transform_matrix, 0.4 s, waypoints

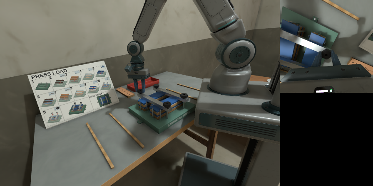R 468 95 120, 0 0 -100, 100 6 0, 30. Base. Camera 139 666 404, 46 -78 -42, -88 -46 -10
matrix: -0.058 0.998 -0.004 0.468 0.998 0.058 0.005 0.095 0.005 -0.003 -1.000 0.120; gripper: 0.030
base: 0.000 0.000 0.000

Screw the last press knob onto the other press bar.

matrix: 0.755 0.656 -0.008 0.468 0.656 -0.755 0.005 0.095 -0.003 -0.009 -1.000 0.116; gripper: 0.016
